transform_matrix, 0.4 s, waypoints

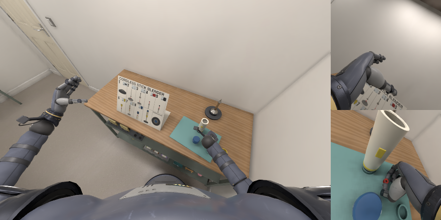R 429 -294 4, 9 8 -99, 63 -78 -1, 6, tips 17 31 106, 18 60 108, 6 44 74, -10 40 65, -21 39 60. L 502 385 436, 43 -90 6, -80 -41 -43, 96, tips 15 12 123, 21 -106 124, 4 -106 125, -13 -107 122, -28 -104 102. Camera 122 0 810, 57 0 -82, -1 -100 0
right matrix: 0.774 0.627 0.090 0.429 0.622 -0.779 0.080 -0.294 0.120 -0.006 -0.993 0.004; gripper: 0.006; thumb: 0.017 0.031 0.106; index: 0.018 0.060 0.108; middle: 0.006 0.044 0.074; ring: -0.010 0.040 0.065; little: -0.021 0.039 0.060
left matrix: -0.409 -0.803 0.433 0.502 -0.139 -0.414 -0.899 0.385 0.902 -0.428 0.057 0.436; gripper: 0.096; thumb: 0.015 0.012 0.123; index: 0.021 -0.106 0.124; middle: 0.004 -0.106 0.125; ring: -0.013 -0.107 0.122; little: -0.028 -0.104 0.102

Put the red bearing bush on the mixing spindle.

right matrix: 0.774 0.627 0.089 0.429 0.622 -0.779 0.079 -0.294 0.119 -0.006 -0.993 0.003; gripper: 0.001; thumb: 0.018 0.036 0.105; index: 0.019 0.056 0.106; middle: 0.006 0.044 0.069; ring: -0.009 0.040 0.060; little: -0.020 0.039 0.057
left matrix: -0.409 -0.803 0.433 0.502 -0.139 -0.414 -0.900 0.385 0.902 -0.428 0.057 0.436
